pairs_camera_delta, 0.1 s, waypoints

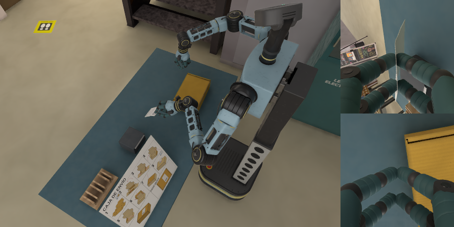R 80 -314 1570, 2 52 85, 83 47 -31, 0, tips 18 -6 130, 19 7 130, -19 5 130, -19 -8 130. L -70 -17 1399, -79 16 59, 51 70 50, 0, tips 19 4 130, 19 -7 130, -19 -6 131, -19 6 130. Base. Camera 2121, -4 -54 -84

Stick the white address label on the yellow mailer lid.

R: position x=+0 y=+0 z=+0 rotation rx=+0.4 ry=-0.2 rz=+0.1 grip=+1 thumb thumb_x=+0 thumb_y=+3 thumb_z=+0 index index_x=+0 index_y=-4 index_z=-2 middle middle_x=+0 middle_y=-5 middle_z=-2 ring ring_x=+0 ring_y=+4 ring_z=-1 | L: position x=+94 y=-111 z=+56 rotation rx=-0.1 ry=-0.8 rz=-1.3 thumb thumb_x=+0 thumb_y=-8 thumb_z=-4 index index_x=+0 index_y=+13 index_z=-7 middle middle_x=+0 middle_y=+17 middle_z=-8 ring ring_x=+0 ring_y=-13 ring_z=-7 | base forward=+0 left=+0 turn_left=+0.0
